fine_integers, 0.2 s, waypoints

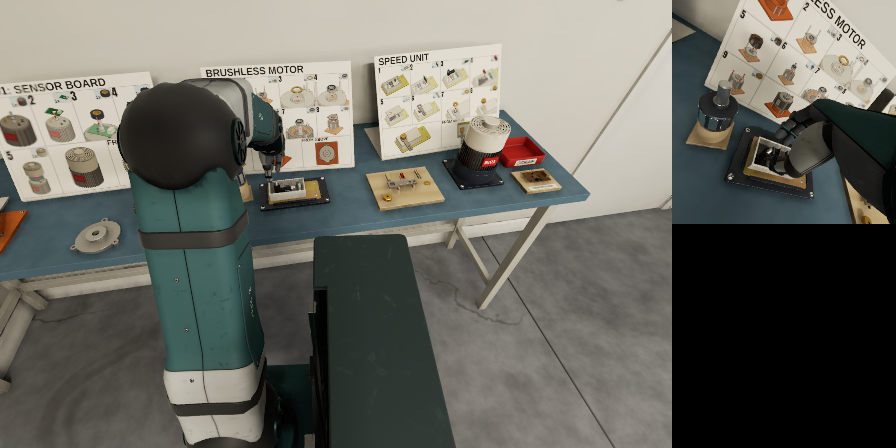R 80 -583 101, 11 0 -99, -15 -99 -1, 30, tips 15 24 124, 24 69 125, 6 69 125. Base. Head -92 48. Camera -63 94 641, -2 -67 -74, -100 4 0
7971,-58331,10058,-31215,2396,-1766,2996,1534,2419,12424,2407,6923,12510,606,6907,12538,0,0,0,-16074,8363

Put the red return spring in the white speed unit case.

7949,-58368,10068,-31216,2393,-1771,4641,1479,294,12582,2101,9273,12730,505,4828,10273,3,0,5,-16052,8370
